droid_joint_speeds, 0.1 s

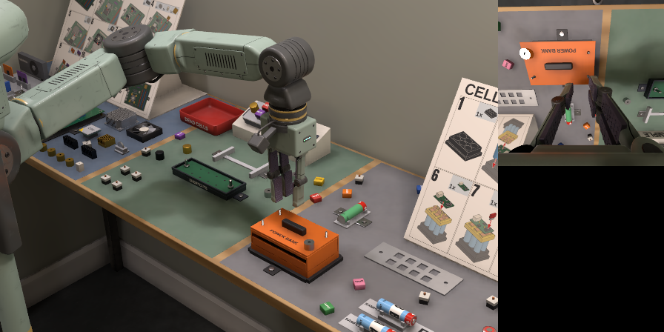R joints 11 99 80 96 80 99 92, 492 -447 99, 0 0 -100, 35 94 0, 27. Torso joints 563. Base. Camera -648 -953 856, 78 40 -49, 43 -90 -5

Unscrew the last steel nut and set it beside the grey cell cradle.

[0.48, -0.05, -0.02, -0.18, 0.06, 0.01, 1.58, 0.78, 0.000, 0.000, 0.000, 0.00]
